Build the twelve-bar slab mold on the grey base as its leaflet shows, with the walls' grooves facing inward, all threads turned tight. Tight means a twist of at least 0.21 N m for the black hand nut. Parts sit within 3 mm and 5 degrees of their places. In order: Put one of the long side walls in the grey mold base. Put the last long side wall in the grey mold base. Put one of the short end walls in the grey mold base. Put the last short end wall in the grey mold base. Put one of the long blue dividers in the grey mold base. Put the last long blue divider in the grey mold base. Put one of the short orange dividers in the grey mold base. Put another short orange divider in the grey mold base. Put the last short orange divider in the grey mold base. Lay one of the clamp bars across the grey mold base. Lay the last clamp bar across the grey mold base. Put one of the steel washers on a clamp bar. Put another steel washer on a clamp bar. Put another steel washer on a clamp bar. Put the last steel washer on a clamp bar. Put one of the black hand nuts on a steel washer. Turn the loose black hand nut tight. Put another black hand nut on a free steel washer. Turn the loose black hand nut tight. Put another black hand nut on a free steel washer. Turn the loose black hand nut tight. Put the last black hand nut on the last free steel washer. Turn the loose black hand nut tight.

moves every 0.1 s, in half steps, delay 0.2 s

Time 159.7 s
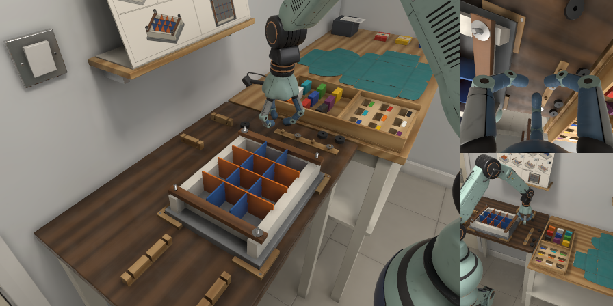C537 R534620437500600500572500569028t500478632i519511633m481511632e559502375

R537540515
R514534507
R504516502
hold
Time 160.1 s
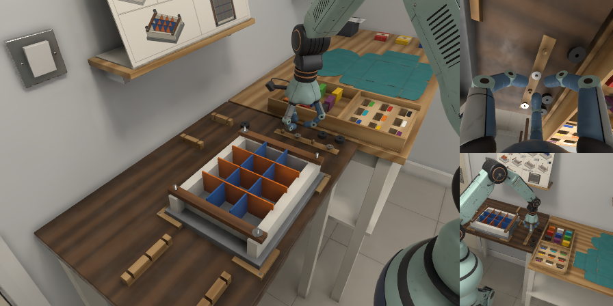C537 R548628443500600500572500569028t500478632i519511633m481511632e564506382

hold
hold
R498512499
R499524497
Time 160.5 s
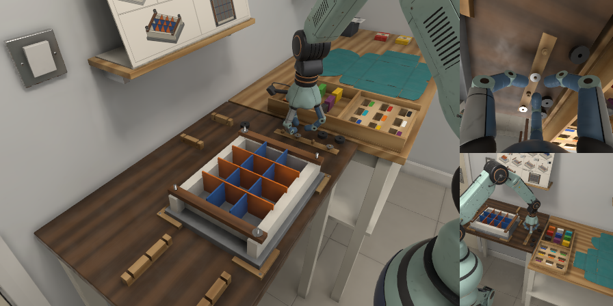C537 R549630443500600500572500569028t500478632i519511633m481511632e564507383

R499526497
R500524500
R500514500
R500504500
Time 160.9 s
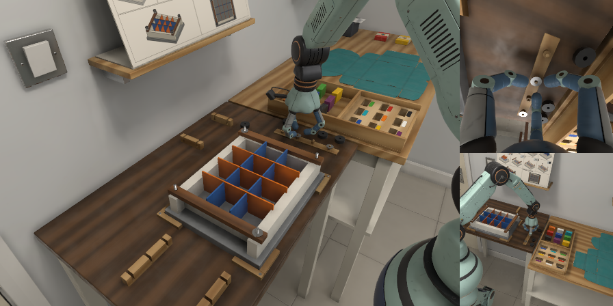C537 R548634443500600500572500569028t500478632i519511633m481511632e563509385

hold
hold
Rt500505500i495497500m504497500
hold
hold
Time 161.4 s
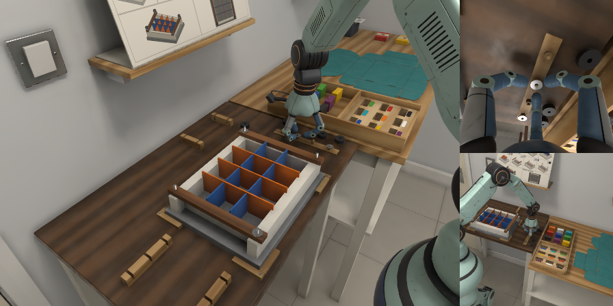C537 R548636443500600500572500569028t500478632i519511633m481511632e563510385

Rt500504500i495497499m504498500
Ri495497499m504498500
Rt500504500i496497500m504498500
Rt500504500i500499500m504498500
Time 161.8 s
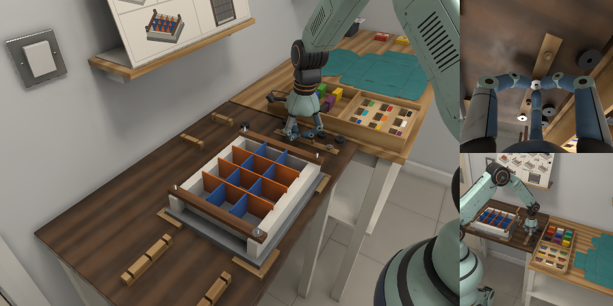C537 R548636443500600500572500569016t500484633i513508633m486508632e563510385

Rt500500499i499499499m501499499
Rt500502498i496497497m504498497
Rm503498497
R500498500i496498497
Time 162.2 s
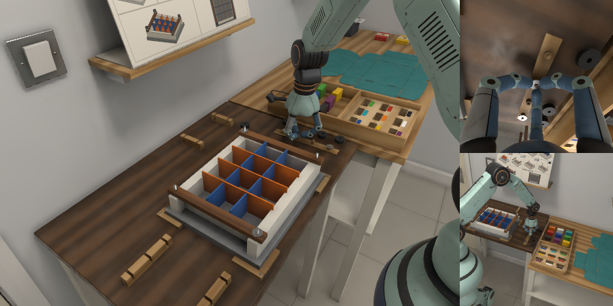C537 R548636443500600500572500569014t500485633i513507633m487508633e563510385

R500490500
R500482500
R501476498
R500474491
